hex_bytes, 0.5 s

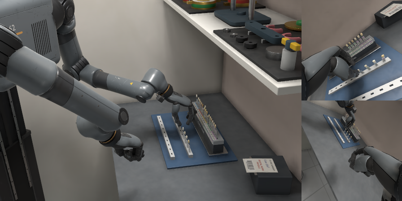R -94 647 882, 1 100 0, 78 0 62, 0, tips 36 77 95, 30 110 121, 6 41 65, -13 37 59. L 105 706 1237, 5 100 0, -98 4 -20, 24, tips 24 -30 124, 25 -64 125, 6 -76 125, -15 -76 121. Base. Camera 804, -2 44 90, 100 4 0

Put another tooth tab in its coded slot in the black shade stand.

800800800800800800FFF8008008008008008008008008008008008007FA8139B7800800800C07800800800800800800800800800800800800800800800
